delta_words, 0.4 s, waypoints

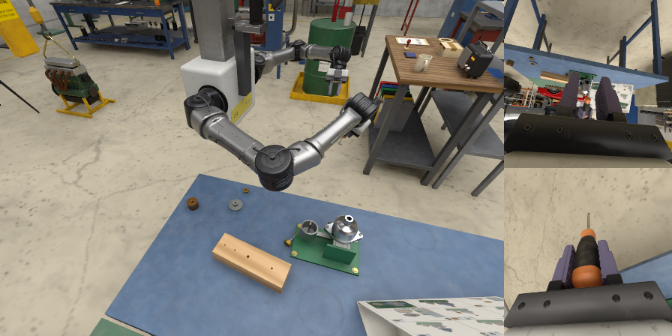R 345 506 733, 14 81 56, 72 30 -62, 29. L 387 530 1084, -15 82 -56, 97 1 -25, 26. Base. Camera 787, -2 69 73, 100 2 0

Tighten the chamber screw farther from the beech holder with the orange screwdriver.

R left 5 up 12 near 103 tipnear 14 ccw 22 tipright 9 close 29 L right 0 tipaway 0 B500500500
